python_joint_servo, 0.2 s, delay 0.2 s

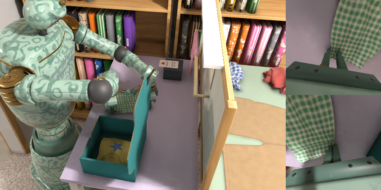R joints 108 2 -119 109 -113 72 65, 356 19 15, -1 -1 -100, 38 -93 1, 2. L joints 66 16 -60 83 100 -129 -57, 533 88 15, -2 1 -100, -39 92 2, 19. Torso joints 250. Base. Camera 663 -865 944, -12 74 -66, 99 16 0
right.servo_j([1.879, 0.030, -2.084, 1.911, -1.974, 1.249, 1.133])
right.gripper.move(0.002)
left.servo_j([1.155, 0.278, -1.044, 1.448, 1.749, -2.253, -0.991])
left.gripper.move(0.019)
torso.move(0.250)
base.move(0.000, 0.000, 0.000)

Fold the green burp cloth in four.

right.servo_j([1.876, 0.028, -2.087, 1.906, -1.974, 1.248, 1.131])
right.gripper.move(0.004)
left.servo_j([1.148, 0.283, -1.043, 1.450, 1.740, -2.247, -0.998])
left.gripper.move(0.013)
